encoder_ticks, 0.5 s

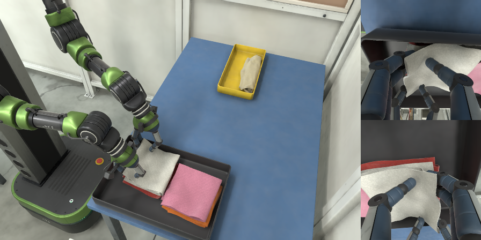R joints -9 10 83 -5 -52 -163, 604 -137 46, 3 11 -99, -100 8 -3, 15, tips 0 -17 145, 12 16 146, -12 15 146. L joints -25 18 75 -13 -51 -146, 607 -30 59, 3 -18 -98, 100 1 3, 15, tips 0 16 145, 12 -16 147, -12 -15 147. Torso joints 705. Base. Camera 946 -536 892, -25 60 -75, 92 39 0
1951,2166,2991,1987,1461,196,15,0,-17,145,12,16,146,-12,15,146,1760,2251,2896,1906,1468,383,15,0,16,145,12,-16,147,-12,-15,147,705,0,0,2048

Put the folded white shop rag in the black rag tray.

1963,2254,2890,2019,1339,190,15,0,-17,145,12,16,146,-12,16,146,1785,2342,2776,1990,1373,333,15,0,17,146,12,-15,146,-12,-16,146,705,0,0,2048
